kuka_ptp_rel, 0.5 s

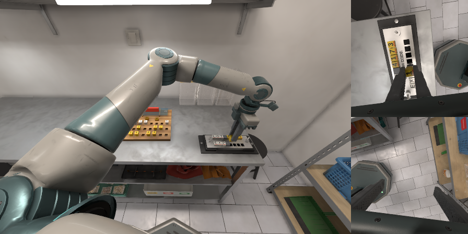R joints 31 106 -12 128 -67 97 -147, 338 -500 237, 0 0 -100, 0 -100 0, 128. L joints 103 5 -104 86 -76 78 11, 590 -77 95, -1 1 -100, -92 -39 0, 20. Torso joints 617. Base. Head 24 41. Camera 131 31 551, 69 31 -66, 41 -91 0

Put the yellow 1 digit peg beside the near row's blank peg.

R: PTP_REL {A1 0.19, A2 0.01, A3 -0.30, A4 0.00, A5 -0.06, A6 -0.07, A7 -0.08}
L: PTP_REL {A1 -1.04, A2 -0.45, A3 -0.77, A4 -0.25, A5 -0.87, A6 -0.96, A7 0.26}
L: GRIP(0.0)
